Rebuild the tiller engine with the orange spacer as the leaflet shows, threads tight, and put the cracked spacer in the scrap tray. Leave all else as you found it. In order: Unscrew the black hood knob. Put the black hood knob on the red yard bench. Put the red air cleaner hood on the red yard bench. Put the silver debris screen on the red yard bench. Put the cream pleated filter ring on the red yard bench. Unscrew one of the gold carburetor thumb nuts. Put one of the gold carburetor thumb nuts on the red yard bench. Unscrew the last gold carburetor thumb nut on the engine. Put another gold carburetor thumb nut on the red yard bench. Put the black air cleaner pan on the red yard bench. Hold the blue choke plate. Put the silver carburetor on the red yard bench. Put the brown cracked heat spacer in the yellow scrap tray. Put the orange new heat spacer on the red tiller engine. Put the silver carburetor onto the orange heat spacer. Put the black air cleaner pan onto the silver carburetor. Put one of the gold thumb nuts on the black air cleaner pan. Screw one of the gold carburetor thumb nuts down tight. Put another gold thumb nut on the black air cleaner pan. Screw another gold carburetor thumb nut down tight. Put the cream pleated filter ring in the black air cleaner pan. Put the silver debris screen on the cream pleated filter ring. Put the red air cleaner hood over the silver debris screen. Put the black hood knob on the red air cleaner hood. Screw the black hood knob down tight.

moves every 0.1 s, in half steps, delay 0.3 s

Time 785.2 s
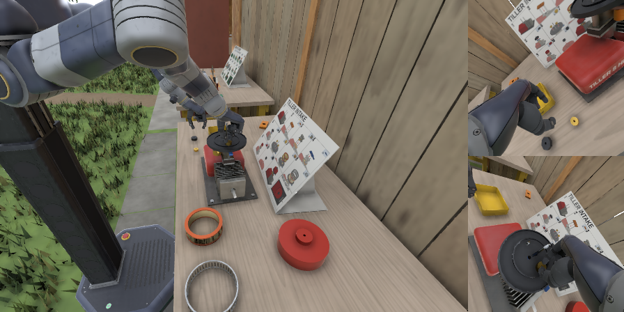C534 R496593420501600500568499573001t515534623i516557624m507544565r490542558l479541553e472501333 L457614489500600500400500492021t515478624i515428625m507456574r490460566l479461559e388513529

Rm500500501r500500501l500499501 Le454558499
Rt500498500i500502500m500499502r500499502 Le453562494
Rt500497501m500499503r500499502l501499502 Le455566489
Ri500501501m500499503r500499503l501499502 L500500500e456570483
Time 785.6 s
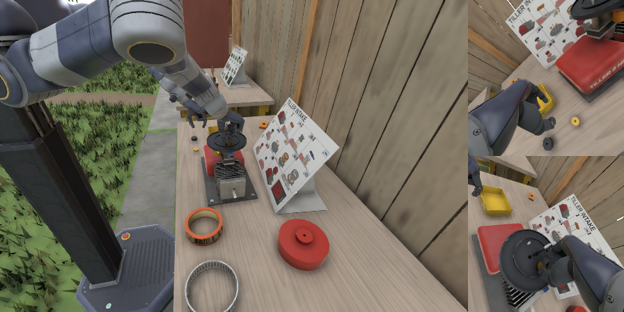C534 R496593420501600500567499575001t515535623i516558624m507545564r490543556l478542551e471500333 L457614489500600500400500492021t515478624i515428625m507456574r490460566l479461559e379521530

Rt500501500i500498500 Le457574478
Rt501506498i501493498m500500499r500500499 Le460576471
R495512496498492501500t501505498i501494498m500500499r500500499 L503488501500502500500e474550478
R495514496498476501500t500499500i500501500m499500502r500500502l500500502 L509468506500506500500e496496500
